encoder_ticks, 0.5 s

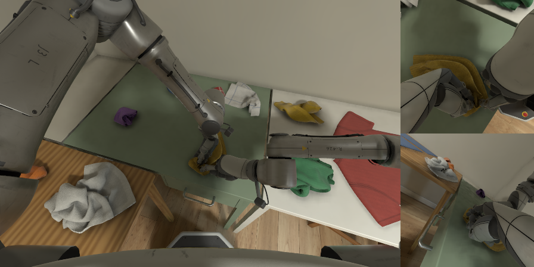R joints 45 61 -77 132 -155 34 -141, 379 -72 783, 12 21 -97, 47 85 24, 0, tips 27 86 102, 32 119 130, 5 43 70, -11 41 64. L joints 107 17 -122 109 106 -43 56, 431 0 809, -58 47 -67, -52 43 74, 0, tips 18 -47 133, 25 -61 137, 6 -63 132, -12 -58 130. Torso joints 699. Base. Head 0 53. Camera 129 -2 1389, 59 0 -80, 0 -100 0
2560,2739,1176,3547,290,2436,448,0,27,86,102,32,119,130,5,43,70,-11,41,64,3266,2240,659,3291,3257,1558,2686,0,18,-47,133,25,-61,137,6,-63,132,-12,-58,130,699,0,0,2048,2048,2655

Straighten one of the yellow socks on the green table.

2561,2739,1175,3546,292,2436,448,0,27,85,102,32,118,131,6,43,69,-11,41,64,3270,2246,668,3289,3267,1548,2677,41,14,-25,134,24,-82,134,6,-82,136,-11,-77,131,699,0,0,2048,2049,2655
